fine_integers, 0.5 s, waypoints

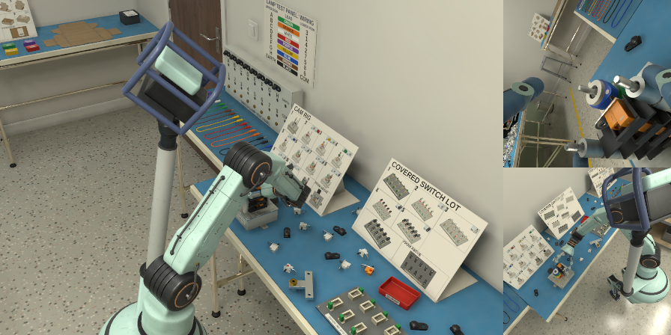R 241 531 182, -44 84 -32, 14 -29 -95, 109, tips 0 -55 148, 62 29 148, -59 25 147. Base. Camera 88 -1042 1284, 7 83 -55, 100 -9 -1
24057,53149,18236,-18620,-4502,3343,10938,0,-5494,14848,6238,2905,14769,-5927,2495,14737,0,0,0

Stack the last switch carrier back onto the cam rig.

24060,53145,18260,-18620,-4504,3342,14210,0,-8165,14679,7168,4252,14656,-7100,4121,14689,12,-20,1
